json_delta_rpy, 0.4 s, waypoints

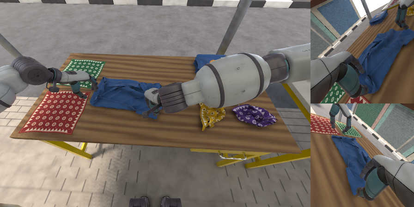R 522 11 875, 0 0 -100, 91 42 0, 34, tips 22 31 153, 30 85 154, 6 85 154. L 623 361 888, 0 0 -100, -82 57 0, 43, tips 21 -26 153, 30 -90 155, 6 -90 155. Base. Head 0 56. Camera 197 0 1406, 56 0 -83, 0 -100 0

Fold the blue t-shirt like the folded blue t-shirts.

{"right": {"position": {"x": 1.0, "y": 1.0, "z": -6.3}, "thumb": {"thumb_x": 0.2, "thumb_y": -0.2, "thumb_z": 0.0}, "index": {"index_x": 0.0, "index_y": 0.1, "index_z": 0.0}, "middle": {"middle_x": 0.0, "middle_y": -0.2, "middle_z": -0.1}}, "left": {"position": {"x": 1.9, "y": -7.1, "z": -6.6}, "rotation": {"roll": 0.0, "pitch": 0.1, "yaw": -26.3}, "grip": 0.35, "thumb": {"thumb_x": 0.0, "thumb_y": -1.0, "thumb_z": 0.0}, "index": {"index_x": 0.0, "index_y": 1.0, "index_z": 0.0}, "middle": {"middle_x": 0.0, "middle_y": -0.1, "middle_z": 0.0}}, "base": {"forward": 0.2, "left": 0.0, "turn_left": 0.0}}
